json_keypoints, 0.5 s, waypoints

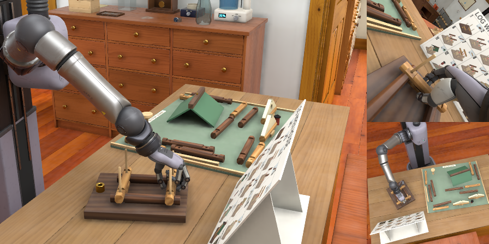R 543 -368 48, 0 2 -100, 99 13 0, 26, tips 13 20 104, 21 60 106, 5 59 105, -8 34 51. Base. Camera 738 -1375 643, -15 91 -38, 99 17 2
{"arm": {"points": [543.7, -370.7, 168.1, 520.3, -370.8, 48.2, 566.1, -364.8, 48.2], "thumb": [12.5, 20.4, 104.3], "index": [20.5, 59.5, 105.8], "middle": [4.9, 58.7, 105.3], "ring": [-8.3, 34.1, 50.9]}, "base": [0.0, 0.0, 0.000]}

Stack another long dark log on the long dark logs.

{"arm": {"points": [544.0, -370.1, 207.9, 520.5, -370.3, 88.0, 566.7, -364.3, 87.9], "thumb": [12.6, 19.8, 104.3], "index": [20.4, 58.8, 104.9], "middle": [4.8, 58.2, 105.3], "ring": [-8.3, 33.5, 54.9]}}
